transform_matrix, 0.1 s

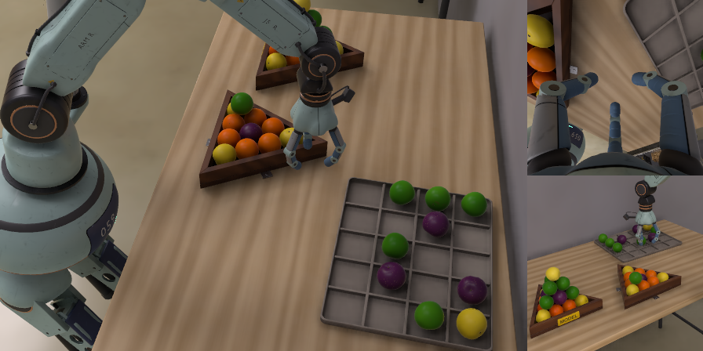R 459 159 134, 0 0 -100, 37 -93 -1, 56, tips 0 -36 146, 31 18 146, -31 18 146. Base. Camera 614 -895 1113, -17 69 -70, 97 24 0
matrix: 0.928 0.372 -0.004 0.459 0.373 -0.928 0.004 0.159 -0.002 -0.006 -1.000 0.134; gripper: 0.056; thumb: 0.000 -0.036 0.146; index: 0.031 0.018 0.146; middle: -0.031 0.018 0.146
base: 0.000 0.000 0.000

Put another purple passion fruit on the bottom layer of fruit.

matrix: 0.925 0.381 -0.004 0.498 0.381 -0.925 0.004 0.122 -0.002 -0.006 -1.000 0.129; gripper: 0.057; middle: -0.032 0.018 0.146
